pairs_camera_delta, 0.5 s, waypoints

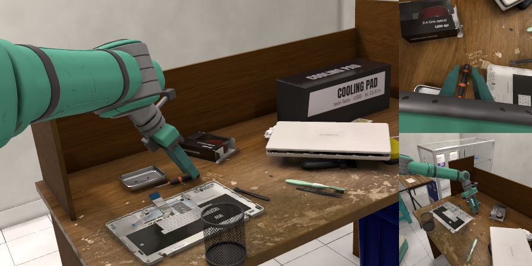R -26 96 1284, 50 67 55, 55 25 -80, 33. Camera 1323, -9 -93 -36

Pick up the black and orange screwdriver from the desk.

position x=-2 y=+10 z=+3 rotation rx=+0.1 ry=-0.1 rz=+0.0 grip=-7
